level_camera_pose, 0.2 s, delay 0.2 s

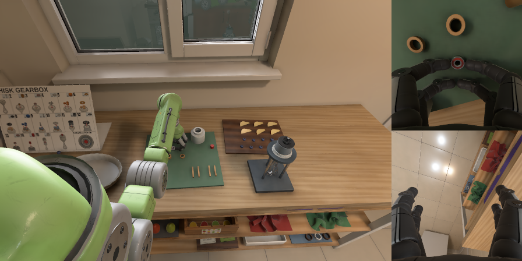R 582 517 108, 0 100 0, -38 0 93, 126, tips 18 -74 147, 18 74 147, -18 74 147, -18 -74 147. L -99 692 567, 0 100 0, -94 0 35, 20, tips 18 19 131, 18 -17 130, -18 -9 130, -18 8 131. Base. Head 28 46. Camera 702, 0 72 70, 100 0 0
R645629277500600500462500593126t500500500i500500500m500500500r500500500 L475673392500600500406500535020t500500500i500500500m500500500r500500500 B500500500 E500500

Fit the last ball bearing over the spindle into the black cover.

L475673392500600500406500535011t500496499i500502500m500505499r500495499
